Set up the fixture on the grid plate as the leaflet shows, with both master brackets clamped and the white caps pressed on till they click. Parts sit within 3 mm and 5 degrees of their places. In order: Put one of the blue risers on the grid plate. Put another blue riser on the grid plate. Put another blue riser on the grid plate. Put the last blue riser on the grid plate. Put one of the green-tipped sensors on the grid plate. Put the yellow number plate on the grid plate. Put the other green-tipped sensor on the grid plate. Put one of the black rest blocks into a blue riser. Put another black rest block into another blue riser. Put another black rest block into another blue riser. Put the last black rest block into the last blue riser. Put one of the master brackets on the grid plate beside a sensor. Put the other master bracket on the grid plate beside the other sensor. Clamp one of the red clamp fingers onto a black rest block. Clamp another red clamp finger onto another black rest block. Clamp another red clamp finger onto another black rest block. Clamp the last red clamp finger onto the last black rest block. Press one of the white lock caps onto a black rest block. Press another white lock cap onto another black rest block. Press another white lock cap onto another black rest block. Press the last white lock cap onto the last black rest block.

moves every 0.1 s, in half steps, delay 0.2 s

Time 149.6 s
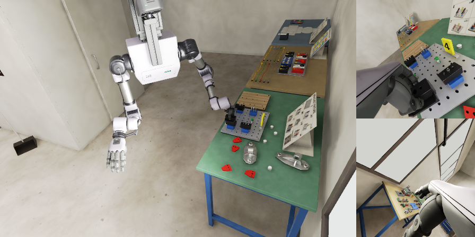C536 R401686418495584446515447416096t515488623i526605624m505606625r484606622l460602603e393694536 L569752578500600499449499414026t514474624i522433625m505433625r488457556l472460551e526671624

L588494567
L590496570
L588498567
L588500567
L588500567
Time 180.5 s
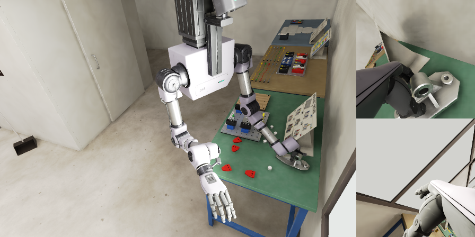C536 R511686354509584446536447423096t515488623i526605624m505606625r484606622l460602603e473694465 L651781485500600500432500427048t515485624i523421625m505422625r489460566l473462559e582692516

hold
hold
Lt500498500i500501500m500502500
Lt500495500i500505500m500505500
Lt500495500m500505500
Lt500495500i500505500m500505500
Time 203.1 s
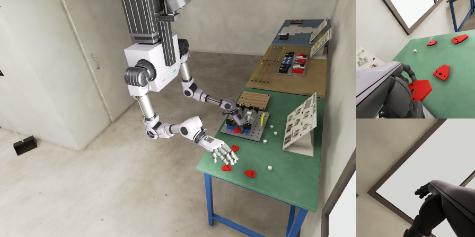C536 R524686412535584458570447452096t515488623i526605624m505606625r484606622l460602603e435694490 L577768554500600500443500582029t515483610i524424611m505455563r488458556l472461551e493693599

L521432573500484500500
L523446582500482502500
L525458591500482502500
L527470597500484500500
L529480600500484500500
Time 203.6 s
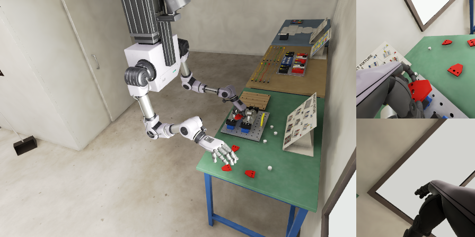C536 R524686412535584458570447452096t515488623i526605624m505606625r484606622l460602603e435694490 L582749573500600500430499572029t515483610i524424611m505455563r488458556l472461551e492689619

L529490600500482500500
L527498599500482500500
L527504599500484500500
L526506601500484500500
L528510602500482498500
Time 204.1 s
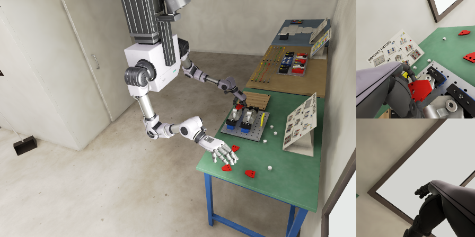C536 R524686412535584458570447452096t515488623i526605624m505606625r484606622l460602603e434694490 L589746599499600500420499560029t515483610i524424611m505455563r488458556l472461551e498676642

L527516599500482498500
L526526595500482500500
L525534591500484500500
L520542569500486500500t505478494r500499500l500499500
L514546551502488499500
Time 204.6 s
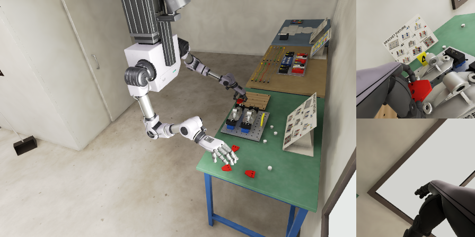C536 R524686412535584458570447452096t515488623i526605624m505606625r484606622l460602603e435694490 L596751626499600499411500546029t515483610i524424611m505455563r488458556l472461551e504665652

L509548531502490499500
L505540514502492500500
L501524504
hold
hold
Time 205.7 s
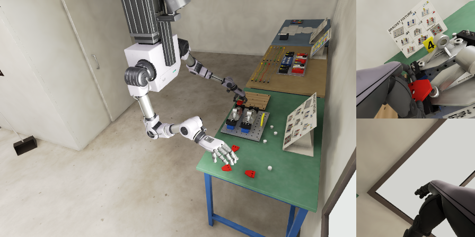C536 R524686412534584458570447452096t515488623i526605624m505606625r484606622l460602603e435694490 L599762635500600500407500538029t516484610i524424611m505455563r488457556l472460551e508671644

L502522500
L502522500
L500520500
L500512500
hold
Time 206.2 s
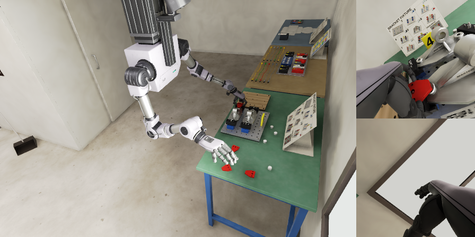C536 R524686412534584458570447452096t515488623i526605624m505606625r484606622l460602603e435694490 L599769636502600501407501536029t516484610i524424611m505455563r488457556l472460551e510674639

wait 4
L498502500
hold
hold
Lt502489498i499511496
Lt501500500i500501500
Lt500501501i500500501
Lt500501502i500500502
Li500500502
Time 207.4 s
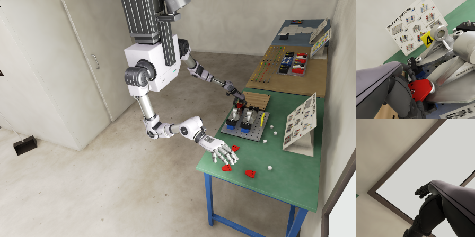C536 R524686412534584458570447452096t515488623i526605624m505606625r484606622l460602603e435694490 L599770636502600501407501536030t516484610i524423611m505455563r488457556l472460551e511675638

Lt500500502
hold
Lt500499502i500500501
hold
L498494500t500502506i500498505
L498474500t500503506i500497506
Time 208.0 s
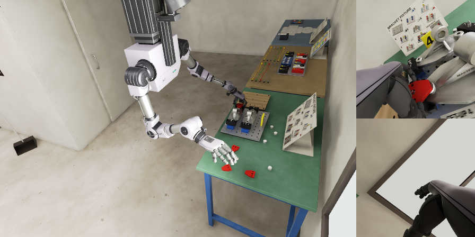C536 R524686412534584458570447452096t515488623i526605624m505606625r484606622l460602603e435694490 L599769636502600501407501536032t516486611i524422613m505455563r488457556l472460551e510675638

L497450497500502500500t500503505
L496428491500506500500t500502500i500499500m500501503r500501503l500501502
L487422470500508500500m500501507r500501505l500501504
L475426444500510500500t499501498i500499498m500502507r500501505l500501504
L463440423498512500500m500500506r500501505l500501505
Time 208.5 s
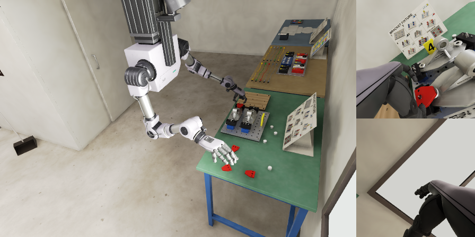C536 R524686412535584458570447452096t515488623i526605624m505606625r484606622l460602603e435694490 L598757634501600501408501539036t516489617i524419618m505456564r488458558l472460552e506670647

L456456411498512501500i500499500m500500505r500501505
L454474404498510501500r500501504l500501503
L453486400498510501500i500499500l500501502
L453496400500512502500
L454500402500512500500
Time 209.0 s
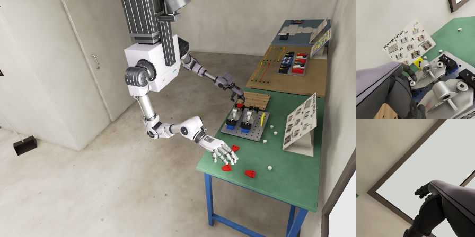C536 R524686412534584458570447452096t515488623i526605624m505606625r484606622l460602603e435694490 L588745612501600501412501547038t515490616i524418617m505457574r489460565l473462558e498665654

L453506400498512500500
L453512400498510501500
L458520411500510502500
L465526423500510500500
L474534446500508500500
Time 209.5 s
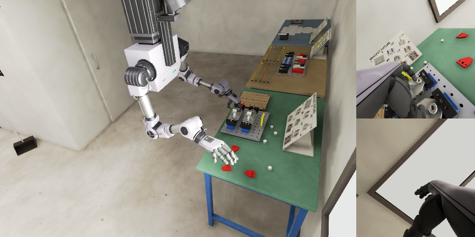C536 R524686412534584458570447452096t515488623i526605624m505606625r484606622l460602603e435694490 L576746586501600500417501556038t515490616i524417617m505457574r489460566l473462559e486680638

L485536468500506502500
L494530484
L497514495
hold
L500500502
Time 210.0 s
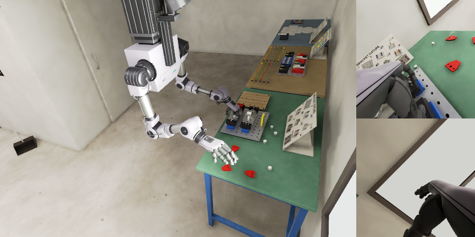C536 R524686412534584458570447452096t515488623i526605624m505606625r484606622l460602603e435694490 L571754576500600500420500560038t515490616i524417617m505457574r489460566l473462559e479688622

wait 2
B501500499
B501499492
B501496480
B502493465
B502490451
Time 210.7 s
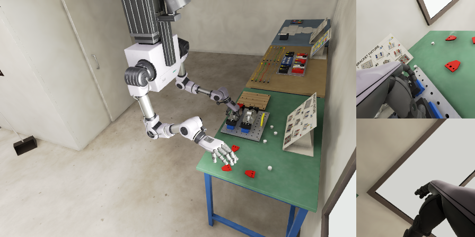C536 R523686411534584458569447451096t515488623i526605624m505606625r484606622l460602603e434694490 L571754575500600500421500561038t515490616i524417617m505457574r489460566l473462559e480688622

B503488439
B503487433
B503486427
B503486424
B503486426
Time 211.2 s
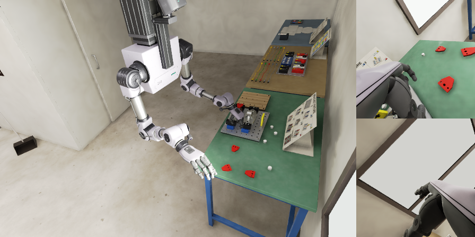C536 R495686395526584452559447439096t515488623i526605624m505606625r484606622l460602603e422694488 L572754546500600500433500574038t515490616i524417617m505457574r489460566l473462559e491688609

B503487432
B503488439
B503490449
B502493462
B501496476
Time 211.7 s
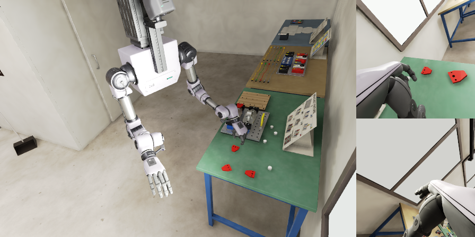C536 R451686381513584447541447426096t515488623i526605624m505606625r484606622l460602603e405694490 L565754507500600500455500589038t515490616i524417617m505457574r489460566l473462559e503688589

hold
hold
L498500500 B500500500
L484500490
L466500477500502500500
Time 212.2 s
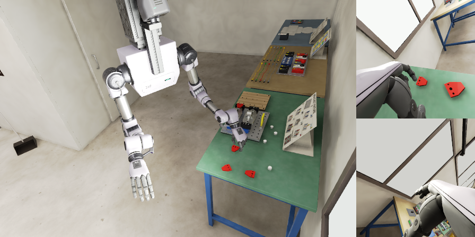C536 R438686379508584446535447423096t515488623i526605624m505606625r484606622l460602603e400694491 L561754496500600500462500592038t515490616i524417617m505457574r489460566l473462559e506688582

L450502467500504500500
L442508461500504500500
L443534463500504500500
L450564467500506500500
L464586479500506500500
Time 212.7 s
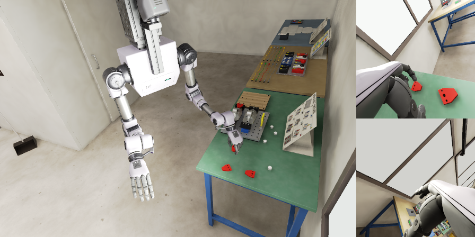C536 R437686379508584446535447423096t515488623i526605624m505606625r484606622l460602603e400694491 L552755490500600500464500593038t515490616i524417617m505457574r489460566l473462559e496691576

L479590486500504500500
L489582495500504500500
L495570497500504500500
L498556500500504500500
L500542500
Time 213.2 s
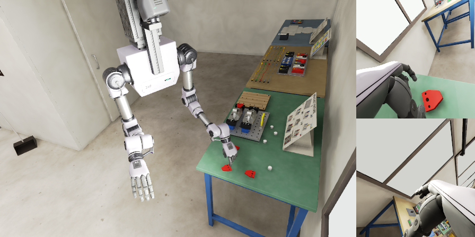C536 R437686379508584446535447423096t515488623i526605624m505606625r484606622l460602603e400694491 L543775484500600500468500595038t515490616i524417617m505457574r489460566l473462559e490693564

L500524500
hold
hold
hold
hold
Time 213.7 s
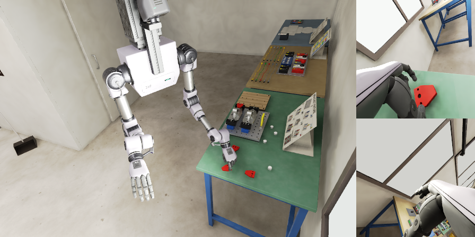C536 R437686379508584446535447423096t515488623i526605624m505606625r484606622l460602603e400694491 L543785484500600500470500595038t515490616i524417617m505457574r489460566l473462559e493694560

hold
L500500502
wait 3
L500518500
L500536500
L500540500
L500532500
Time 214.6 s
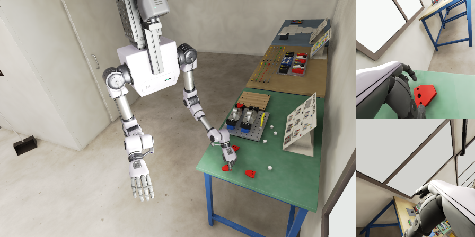C536 R437686379508584446535447423096t515488623i526605624m505606625r484606622l460602603e400694491 L543786485500600500470500595038t515490616i524417617m505457574r489460566l473462559e493694559

L500518502
L497512503
Li500499501
hold
Lt500498498i500502498
Lt500494494i500505494
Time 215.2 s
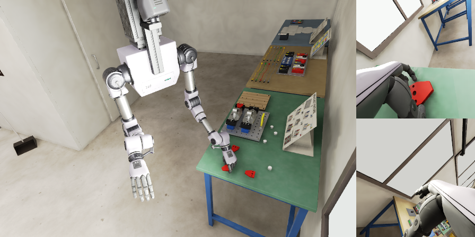C536 R437686379508584446535447423096t515488623i526605624m505606625r484606622l460602603e400694492 L543792484500600500470500595038t516490615i524418616m505457574r489460566l473462559e495694555

Lt500491494i499509494
Lt500495496i500505496
Lt500497501i500503500
Lt501489500i499512498m500500498r500500498l500500498
Lt501480497i498520494m500500497r500500497
Lt502477495i498522492m500500497l500500497
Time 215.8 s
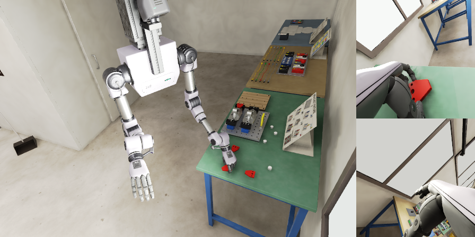C536 R437686379508584446535447423096t515488623i526605624m505606625r484606622l460602603e400694491 L543793485500600500470500595030t515485610i524422610m505457574r489460566l473462559e495694555

L500502500t502477493i498521491m500500497r500500497
Lm500500497r500500497l500500498
Lt504478494m500500497l500500498
Lm500500497r500500497l500500498
hold
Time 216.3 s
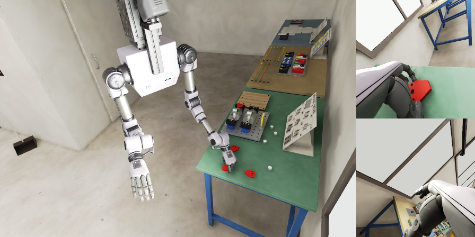C536 R437686379508584446535447423096t515488623i526605624m505606625r484606622l460602603e400694491 L543793485500600500470500595028t513483610i524424611m505457569r489460561l473462556e495694555

L500498500m500500497r500499497l500499498
L500482500500504500500
L501464502500512500500
L503452505500520500500m500499498r500499499l500499498
L502446507500526500500
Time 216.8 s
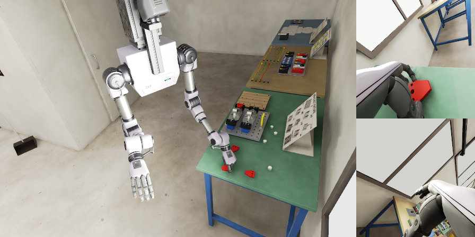C536 R437686379508584446535447423096t515488623i526605624m505606625r484606622l460602603e400694491 L543791484500600500471500596028t514483610i524424611m505457565r488459557l473462553e495694556

L505440514500532500500
L507436522500536502500
L510436533500538502500
L513442540500538502500
L513448548500540502500
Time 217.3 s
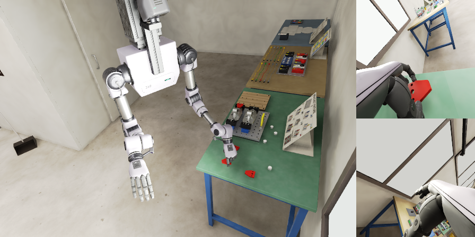C536 R437686379508584446535447423096t515488623i526605624m505606625r484606622l460602603e400694491 L543777488500600500495500600029t514483610i524424611m505456563r488458556l472461551e498693567

L515454555500540502500
L516464560500538502500
L518470562501536502500
L519474564501536502500
L521478567500538502500
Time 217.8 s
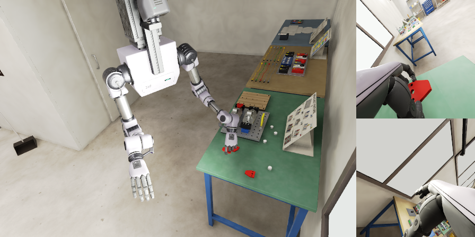C536 R437686379508584446535447423096t515488623i526605624m505606625r484606622l460602603e400694491 L547764501501600500531500595029t514483610i524424611m505456563r488458556l472461551e512687583

L522482569500538502500t505478494m500499500r500499499l500499500
L520486571500538500500
L520490569500538500500
L520494571501538502500
L522496571501538502500
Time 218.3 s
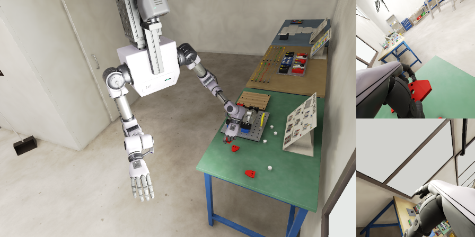C536 R437686379508584446535447423096t515488623i526605624m505606625r484606622l460602603e400694491 L552758518500600500561500579029t515483610i524424611m505455563r488457556l472460551e528674596

L520496571500538500500
L520498569500538500500
L520500571502538500500
L518500568502536500500
L518500568502536500500
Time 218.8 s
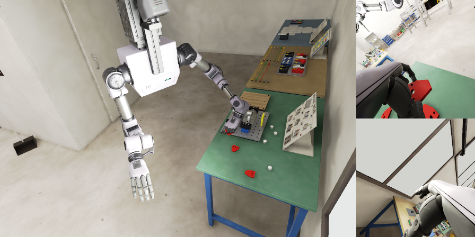C536 R437686379508584446535447423096t515488623i526605624m505606625r484606622l460602603e400694491 L557757537500600499585500553029t515483610i524424611m505455563r488457555l472460551e538664601

L520502569502538500500
L520502569500538500500
L518502570500538500500
L517502572502538500500
L518504568502536500500
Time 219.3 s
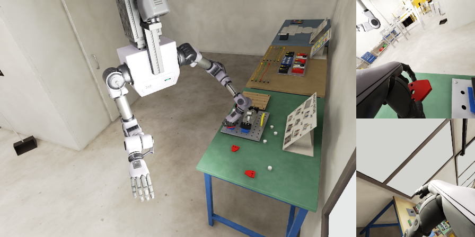C536 R437686379508584446535447423096t515488623i526605624m505606625r484606622l460602603e400694491 L562757555500600500598500521029t515483610i524424611m505455563r488457555l472460551e543659602

L520504569502538500500
L520506569500538500500
L517508566500536500500
L514508559502532500500
L513510548502526499500
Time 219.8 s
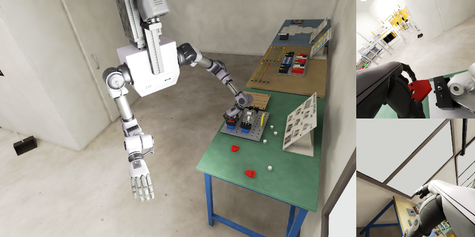C536 R437686379508584446535447423096t515488623i526605624m505606625r484606622l460602603e400694491 L567758574499600500599500486029t515483610i524424611m505455563r488457555l472460551e543657603

L510514535500522498500
L506514524500516498500
L504510509500508500500
L501504502
hold
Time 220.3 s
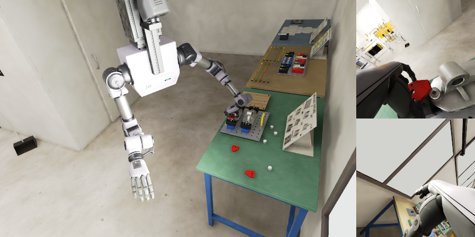C536 R437686379508584446535447423096t515488623i526605624m505606625r484606622l460602603e400694491 L570761586500600500593500464029t515483610i524424611m505455563r488457555l472460551e541659604

L500498502502500499500
hold
hold
L502512499504500501500
L503522497507498504500
